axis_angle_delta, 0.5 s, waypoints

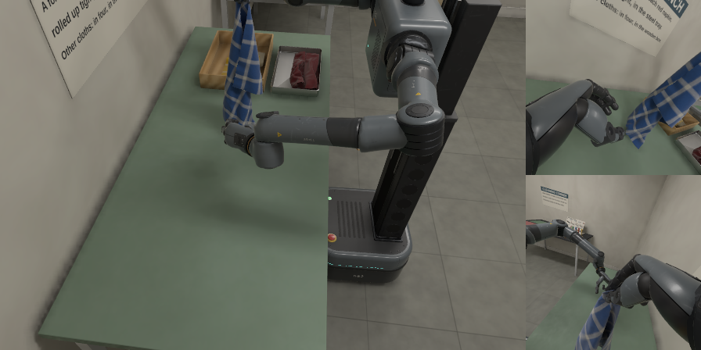R 535 34 497, -37 25 -89, 14 97 21, 0, tips 17 39 125, 24 53 125, 6 49 125, -14 43 56. L 513 267 214, -8 -86 -50, -99 11 -2, 35, tips 17 -21 123, 26 -72 124, 6 -72 125, -13 -41 67. Base. Camera 390 1151 963, 5 -68 -73, -100 -8 1

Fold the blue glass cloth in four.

right position: -0.6 -0.2 0.2; rotation: 0.00 -0.23 0.97 14.3; thumb: 0.3 2.4 -1.0; index: -0.1 -1.2 -0.5; middle: 0.0 -1.1 -0.6; ring: 0.0 0.0 0.0
left position: -0.2 -0.6 0.4; rotation: -0.95 0.29 0.11 2.9; gripper: 3.5; thumb: 0.0 0.0 0.0; index: 0.0 0.0 0.1; middle: 0.0 0.0 -0.1; ring: 0.0 0.0 0.0
base: 0.0 0.0 0.0
